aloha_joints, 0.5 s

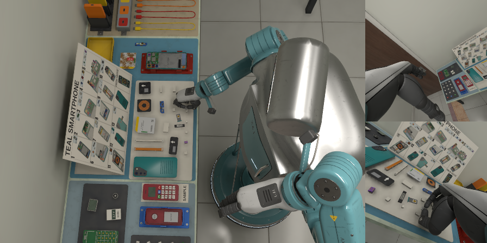R joints -27 23 -8 140 -9 -73 51, 296 -263 856, 6 11 -99, 90 -43 1, 0, tips 18 36 106, 19 56 108, 7 43 65. L joints 166 42 -82 97 121 -115 64, 256 199 1483, 0 0 -100, -100 0 0, 96, tips 15 12 123, 21 -106 124, 4 -106 125. Torso joints 364. Base. Camera 387 268 2296, -4 -32 -95, -97 24 -4
[2.891, 0.739, -1.438, 1.694, 2.115, -2.011, 1.112, 1.00, 0.015, 0.012, 0.123, 0.021, -0.106, 0.124, 0.004, -0.106, 0.125, -0.480, 0.394, -0.138, 2.437, -0.157, -1.275, 0.896, 0.00, 0.018, 0.036, 0.106, 0.019, 0.056, 0.108, 0.007, 0.043, 0.065, 0.364, 0.000, 0.000, 0.000]

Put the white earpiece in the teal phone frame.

[2.891, 0.739, -1.438, 1.693, 2.116, -2.012, 1.112, 1.00, 0.015, 0.012, 0.123, 0.021, -0.106, 0.124, 0.004, -0.106, 0.125, -0.451, 0.597, 0.108, 2.378, 0.193, -1.235, 0.843, 0.00, 0.018, 0.039, 0.104, 0.019, 0.053, 0.106, 0.007, 0.044, 0.065, 0.364, 0.000, 0.000, 0.000]
